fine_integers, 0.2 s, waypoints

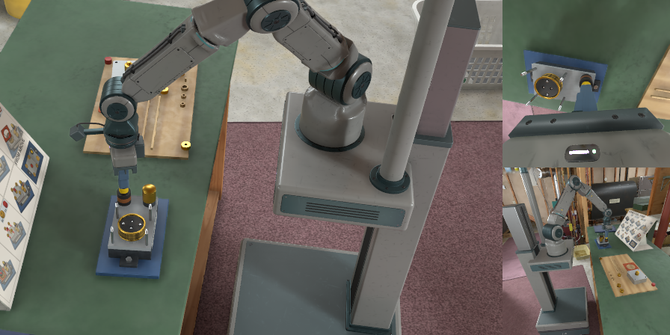R 494 247 111, 0 0 -100, 34 -94 0, 0. Base. Camera 194 1416 1286, 2 -73 -68, -99 -10 8
49439,24721,11066,-30921,-5416,42,0,0,0,0

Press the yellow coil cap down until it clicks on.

49318,24669,10292,-30912,-5418,45,179,0,2,3
